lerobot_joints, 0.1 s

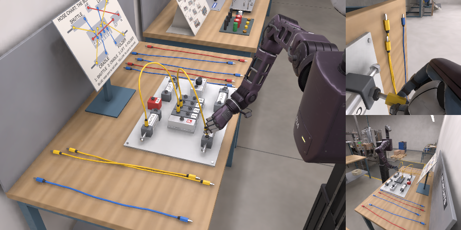R joints 6 84 -76 99 62 35 -61, 319 -360 955, 72 -15 -68, 27 96 7, 2, tips 14 30 105, 14 51 106, 5 38 52, -9 36 47, -18 35 43. Torso joints 872. Base. Camera 400 625 1839, 4 -77 -64, -100 -5 -1
{"j1.pos": 6.0, "j2.pos": 83.7, "j3.pos": -75.5, "j4.pos": 98.6, "j5.pos": 61.8, "j6.pos": 35.0, "j7.pos": -61.3, "grip.pos": 2, "thumb_x.pos": 13.8, "thumb_y.pos": 30.2, "thumb_z.pos": 104.6, "index_x.pos": 13.8, "index_y.pos": 51.3, "index_z.pos": 105.8, "middle_x.pos": 5.5, "middle_y.pos": 38.3, "middle_z.pos": 51.9, "ring_x.pos": -8.5, "ring_y.pos": 36.4, "ring_z.pos": 47.0, "little_x.pos": -18.3, "little_y.pos": 35.4, "little_z.pos": 42.7, "t1.pos": 871.8, "forward.pos": 0.0, "left.pos": 0.0, "turn_left.pos": 0.0}

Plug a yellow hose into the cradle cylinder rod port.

{"j1.pos": 5.8, "j2.pos": 83.3, "j3.pos": -75.6, "j4.pos": 98.1, "j5.pos": 61.7, "j6.pos": 35.2, "j7.pos": -61.2, "grip.pos": 0, "thumb_x.pos": 15.0, "thumb_y.pos": 45.5, "thumb_z.pos": 99.1, "index_x.pos": 15.9, "index_y.pos": 35.2, "index_z.pos": 99.7, "middle_x.pos": 5.4, "middle_y.pos": 38.3, "middle_z.pos": 51.8, "ring_x.pos": -8.7, "ring_y.pos": 36.6, "ring_z.pos": 46.9, "little_x.pos": -17.8, "little_y.pos": 34.6, "little_z.pos": 42.5, "t1.pos": 871.8, "forward.pos": 0.0, "left.pos": -0.1, "turn_left.pos": 0.0}
